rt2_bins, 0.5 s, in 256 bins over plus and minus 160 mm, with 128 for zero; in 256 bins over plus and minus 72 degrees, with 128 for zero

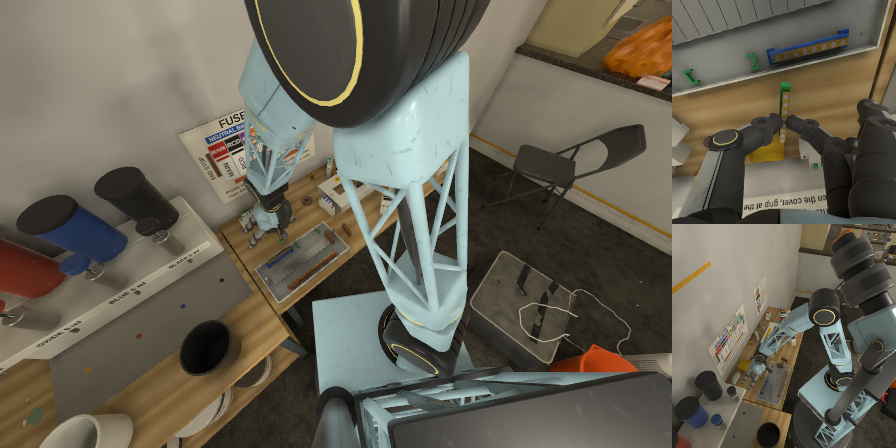R 469 339 75, 18 11 -98, -29 95 6, 2, tips 0 -14 175, 30 103 173, 0 12 177, -30 103 173. Camera 10 193 756, 55 -8 -83, -15 -99 0

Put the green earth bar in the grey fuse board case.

0 119 92 128 128 128 68 255 128 128 128 128 126 129 128 128 128 128 128 128
